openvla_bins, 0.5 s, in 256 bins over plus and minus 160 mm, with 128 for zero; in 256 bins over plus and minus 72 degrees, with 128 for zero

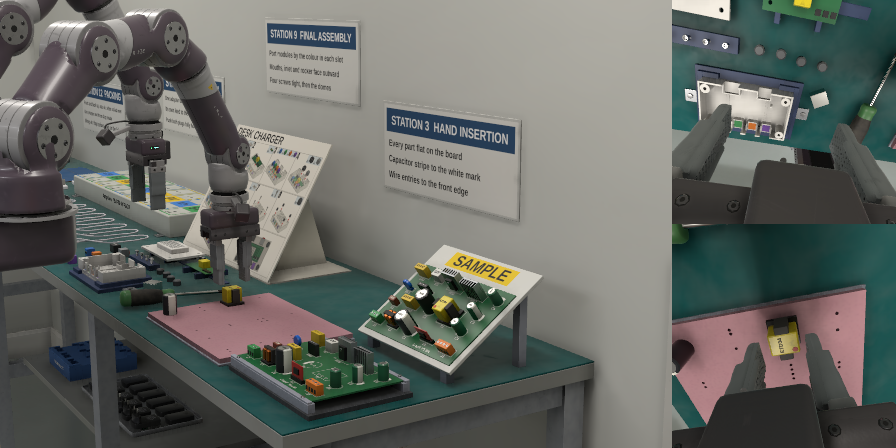R -188 92 2013, 1 98 21, 86 -11 50, 40. L -369 -48 2200, 1 98 20, 51 17 -85, 94. Base. Camera 555, -1 -98 -21

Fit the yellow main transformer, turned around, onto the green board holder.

128 145 132 128 128 128 108 128 128 128 128 128 128 255 128 128 128
